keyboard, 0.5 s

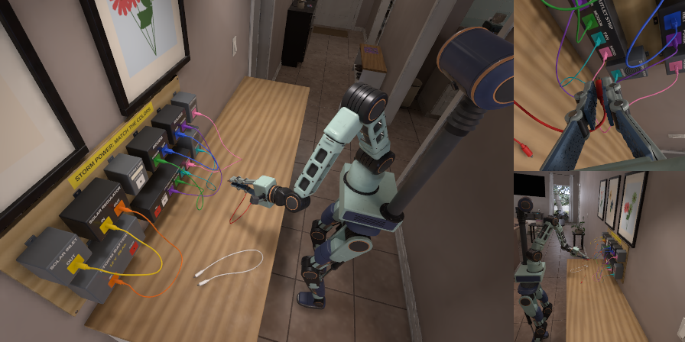R -33 747 664, -74 36 57, -24 -93 27, 10. Base. Camera 992, 5 71 70, 100 -7 0

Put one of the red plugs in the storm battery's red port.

> x10 B 0 34 0.1
